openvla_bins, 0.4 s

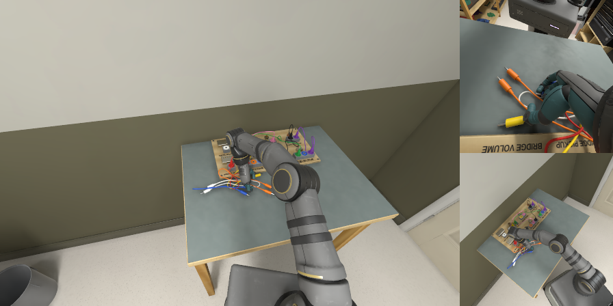R 98 126 783, 47 49 73, -23 87 -43, 16, tips 14 19 90, 14 60 91, 6 36 62. Base. Camera 654, 0 -70 -71

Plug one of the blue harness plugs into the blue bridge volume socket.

120 118 114 121 123 132 50 128 128 128 128 128 128 128 128 128 128 128 128
